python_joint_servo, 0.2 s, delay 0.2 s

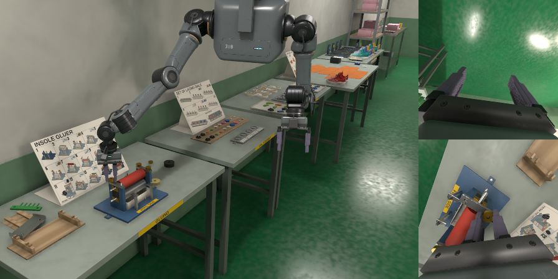R joints 47 6 33 25 45 -61 81, 573 -436 153, 0 0 -100, 51 -86 0, 23. L joints -11 6 0 126 1 -95 -1, 417 279 327, 34 8 -93, 2 100 9, 94. Torso joints 713. Base. Camera 1787 349 908, -89 -26 -38, -29 96 2
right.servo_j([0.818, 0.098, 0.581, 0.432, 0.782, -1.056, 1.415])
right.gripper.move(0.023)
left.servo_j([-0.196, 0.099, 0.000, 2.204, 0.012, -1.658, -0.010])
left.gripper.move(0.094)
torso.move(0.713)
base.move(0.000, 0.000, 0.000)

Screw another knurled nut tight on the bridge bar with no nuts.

right.servo_j([0.856, 0.107, 0.648, 0.369, 0.814, -0.995, 1.628])
right.gripper.move(0.036)
left.servo_j([-0.195, 0.098, 0.000, 2.205, 0.012, -1.660, -0.010])
